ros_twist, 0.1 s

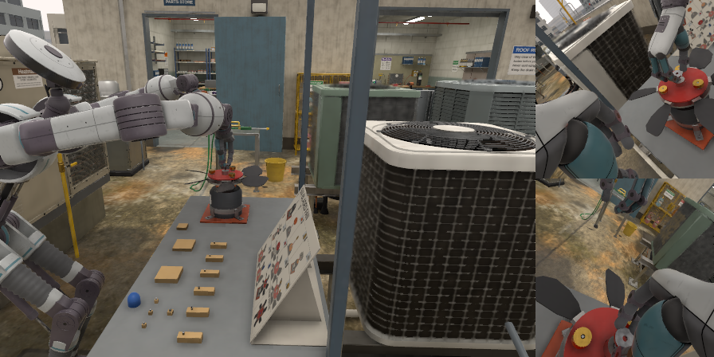R 723 141 240, 0 0 -100, 29 96 0, 24, tips 21 35 153, 34 78 155, 9 81 154. L 637 413 331, 0 0 -100, -89 46 0, 28, tips 22 -34 153, 34 -82 154, 9 -82 154. Base. Camera 752 -1294 637, 10 94 -31, 99 -10 2

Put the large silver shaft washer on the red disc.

right_twist: {linear: {x: -0.003, y: 0.002, z: -0.020}, angular: {x: 0.00, y: 0.00, z: 0.00}}
right_gripper: {position: 0.009}
right_thumb: {thumb_x: 0.000, thumb_y: 0.000, thumb_z: 0.000}
right_index: {index_x: 0.000, index_y: 0.000, index_z: 0.000}
right_middle: {middle_x: 0.000, middle_y: 0.000, middle_z: 0.000}
left_twist: {linear: {x: 0.000, y: 0.000, z: 0.000}, angular: {x: 0.00, y: 0.00, z: 0.00}}
left_gripper: {position: 0.028}
left_thumb: {thumb_x: 0.000, thumb_y: 0.000, thumb_z: 0.000}
left_index: {index_x: 0.000, index_y: 0.000, index_z: 0.000}
left_middle: {middle_x: 0.000, middle_y: 0.000, middle_z: 0.000}
cmd_vel: {linear: {x: 0.000, y: 0.000}, angular: {z: 0.00}}
